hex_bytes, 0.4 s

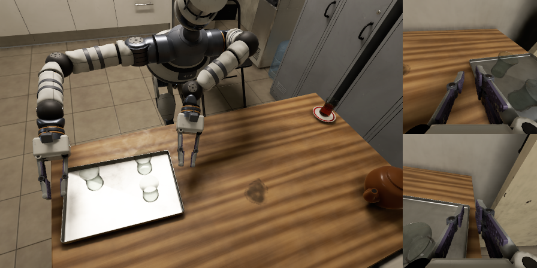R -330 610 296, 26 39 -88, -93 -15 -34, 24. L 16 622 421, -2 52 -85, -99 -11 -5, 24. Camera 715, 7 75 65, 100 -10 0

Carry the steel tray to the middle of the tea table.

7268298AA82F68598FCBC7B677A81E95E5FA860CD5
